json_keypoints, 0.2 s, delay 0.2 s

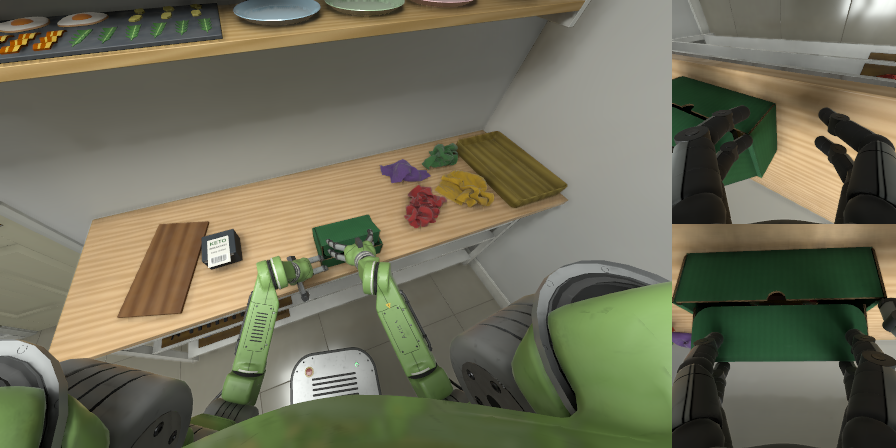R 479 -110 992, 78 10 -61, -14 99 -2, 126, tips 18 -74 147, 18 75 146, -18 74 147, -18 -74 146. L 422 37 923, 38 -32 -87, -14 91 -40, 74, tips 18 45 147, 18 -45 147, -18 -45 146, -18 45 146. Base. Camera 99 -10 1665, 56 -7 -82, -13 -99 0
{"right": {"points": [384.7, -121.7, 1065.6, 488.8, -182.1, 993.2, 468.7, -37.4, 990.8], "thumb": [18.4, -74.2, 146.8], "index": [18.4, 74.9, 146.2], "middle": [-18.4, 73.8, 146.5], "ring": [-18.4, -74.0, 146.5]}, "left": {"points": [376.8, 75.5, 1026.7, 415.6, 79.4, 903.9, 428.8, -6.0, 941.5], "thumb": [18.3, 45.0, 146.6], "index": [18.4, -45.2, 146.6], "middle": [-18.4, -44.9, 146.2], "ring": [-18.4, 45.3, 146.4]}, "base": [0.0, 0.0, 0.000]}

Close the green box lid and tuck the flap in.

{"right": {"points": [372.6, -123.2, 1045.8, 478.3, -179.6, 977.1, 460.2, -44.1, 974.2], "thumb": [18.4, -74.4, 146.2], "index": [18.4, 69.3, 148.2], "middle": [-18.4, 74.0, 146.9], "ring": [-18.4, -74.1, 146.2]}, "left": {"points": [378.3, 74.3, 1022.4, 414.9, 80.4, 898.9, 428.9, -6.0, 935.0], "thumb": [18.3, 45.2, 146.6], "index": [18.4, -45.5, 146.6], "middle": [-18.4, -37.0, 147.0], "ring": [-18.4, 45.7, 146.4]}, "base": [0.1, -0.1, -0.001]}
